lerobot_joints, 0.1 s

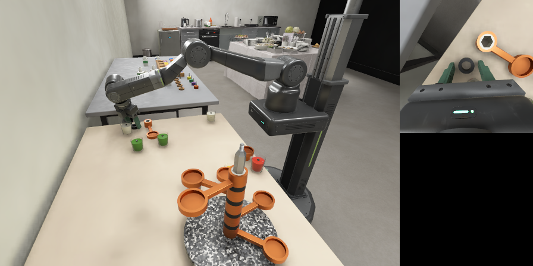R joints -1 85 20 -11 86 -45, 786 -91 19, -18 -19 -97, -74 67 0, 56. Torso joints 458. Camera 628 842 502, -16 -84 -51, -98 18 0
{"j1.pos": -1.2, "j2.pos": 84.9, "j3.pos": 20.0, "j4.pos": -10.8, "j5.pos": 85.7, "j6.pos": -44.6, "grip.pos": 51, "t1.pos": 457.7}

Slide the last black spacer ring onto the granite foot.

{"j1.pos": -1.2, "j2.pos": 85.0, "j3.pos": 20.3, "j4.pos": -10.8, "j5.pos": 85.2, "j6.pos": -44.5, "grip.pos": 51, "t1.pos": 457.8}
